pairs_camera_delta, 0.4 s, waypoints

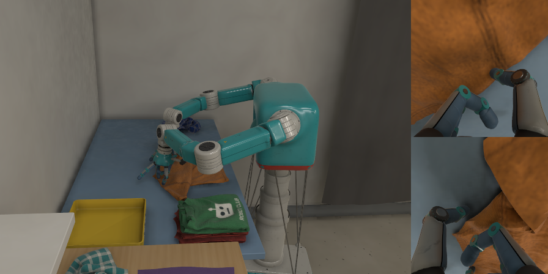R -182 106 1733, -15 95 28, 70 30 -65, 43, tips 0 -28 123, -17 0 79, 0 28 123, -98 0 106. L -190 181 1560, -15 94 32, 44 35 -83, 45, tips 0 29 123, -17 0 79, 0 -29 123, -98 0 106. Base. Camera 786, 4 -92 -38

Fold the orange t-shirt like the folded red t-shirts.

R: position x=+0 y=+0 z=+0 rotation rx=-0.1 ry=-0.3 rz=-0.5 grip=-1 thumb thumb_x=+0 thumb_y=+0 thumb_z=-1 index index_x=+0 index_y=+0 index_z=+1 middle middle_x=+0 middle_y=+0 middle_z=+0 ring ring_x=+0 ring_y=+0 ring_z=+0 | L: position x=+0 y=+1 z=+0 rotation rx=-0.1 ry=+0.7 rz=+0.3 grip=-34 thumb thumb_x=+0 thumb_y=-24 thumb_z=-1 index index_x=+0 index_y=+0 index_z=+0 middle middle_x=+0 middle_y=+12 middle_z=+1 ring ring_x=+0 ring_y=+0 ring_z=+0 | base forward=+0 left=+0 turn_left=+0.1
